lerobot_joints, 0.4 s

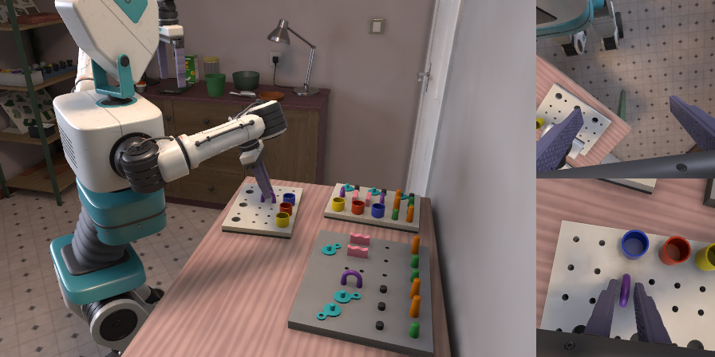R joints 102 7 -112 89 -94 81 127, 498 -52 860, 24 -24 -94, -71 -70 0, 25. L joints 159 42 -114 101 143 -107 56, 309 209 1213, 0 0 -100, 0 100 0, 128. Torso joints 320. Camera -212 -1112 1555, 50 74 -45, 83 -56 0
{"right_j1.pos": 101.9, "right_j2.pos": 7.3, "right_j3.pos": -112.1, "right_j4.pos": 89.0, "right_j5.pos": -93.9, "right_j6.pos": 81.5, "right_j7.pos": 126.6, "right_grip.pos": 19, "left_j1.pos": 159.4, "left_j2.pos": 42.4, "left_j3.pos": -113.6, "left_j4.pos": 101.1, "left_j5.pos": 143.1, "left_j6.pos": -107.2, "left_j7.pos": 56.3, "left_grip.pos": 100, "t1.pos": 320.4}

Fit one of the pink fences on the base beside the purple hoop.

{"right_j1.pos": 102.4, "right_j2.pos": 7.4, "right_j3.pos": -111.6, "right_j4.pos": 88.9, "right_j5.pos": -93.1, "right_j6.pos": 82.1, "right_j7.pos": 125.9, "right_grip.pos": 19, "left_j1.pos": 159.4, "left_j2.pos": 42.5, "left_j3.pos": -113.6, "left_j4.pos": 101.2, "left_j5.pos": 143.1, "left_j6.pos": -107.1, "left_j7.pos": 56.3, "left_grip.pos": 100, "t1.pos": 320.8}
